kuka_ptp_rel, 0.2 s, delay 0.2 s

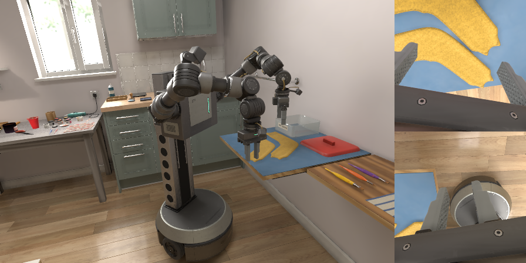R joints 123 25 -125 91 -70 30 1, 569 -247 106, 0 1 -100, -47 -89 0, 32. L joints 127 5 -120 79 -72 41 8, 571 101 176, 0 0 -100, 47 -88 0, 110. Torso joints 552. Base. Camera 935 -1056 531, -59 74 -32, 79 60 -7

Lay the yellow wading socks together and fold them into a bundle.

R: PTP_REL {A1 0.00, A2 0.11, A3 -0.02, A4 0.05, A5 0.02, A6 -0.04, A7 -0.05}
L: PTP_REL {A1 -0.01, A2 -0.10, A3 0.02, A4 -0.05, A5 -0.01, A6 0.01, A7 0.05}
SET_base({forward 0.0, left 0.0, turn_left 5.10})
